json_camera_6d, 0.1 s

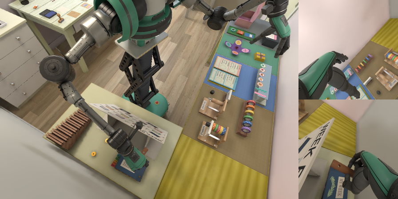R -50 287 723, -7 41 91, 72 65 -24, 9, tips 16 29 107, 18 62 108, 6 45 62, -10 43 56, -22 42 51. L 523 -232 674, -5 49 87, -73 -61 30, 96, tips 15 12 123, 21 -106 124, 4 -106 125, -13 -107 122, -28 -104 102. Base. Camera 1739, 5 -49 -87
{"right": {"position": [-0.050, 0.287, 0.723], "rotation": [0.692, -0.635, 0.342, 0.718, 0.654, -0.240], "gripper": 0.009, "thumb": [0.016, 0.029, 0.107], "index": [0.018, 0.062, 0.108], "middle": [0.006, 0.045, 0.062], "ring": [-0.010, 0.043, 0.056], "little": [-0.022, 0.042, 0.051]}, "left": {"position": [0.523, -0.232, 0.674], "rotation": [-0.678, 0.622, -0.392, -0.734, -0.610, 0.300], "gripper": 0.096, "thumb": [0.015, 0.012, 0.123], "index": [0.021, -0.106, 0.124], "middle": [0.004, -0.106, 0.125], "ring": [-0.013, -0.107, 0.122], "little": [-0.028, -0.104, 0.102]}, "base": [0.000, 0.000, 0.000]}

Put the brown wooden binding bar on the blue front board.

{"right": {"position": [-0.050, 0.287, 0.723], "rotation": [0.693, -0.635, 0.342, 0.718, 0.653, -0.241], "gripper": 0.000, "thumb": [0.015, 0.032, 0.105], "index": [0.020, 0.053, 0.104], "middle": [0.006, 0.045, 0.062], "ring": [-0.011, 0.044, 0.055], "little": [-0.022, 0.042, 0.051]}, "left": {"position": [0.523, -0.233, 0.674], "rotation": [-0.678, 0.622, -0.392, -0.734, -0.610, 0.300], "gripper": 0.096, "thumb": [0.015, 0.012, 0.123], "index": [0.021, -0.106, 0.124], "middle": [0.004, -0.106, 0.125], "ring": [-0.013, -0.107, 0.122], "little": [-0.028, -0.104, 0.102]}, "base": [0.004, -0.004, 0.054]}
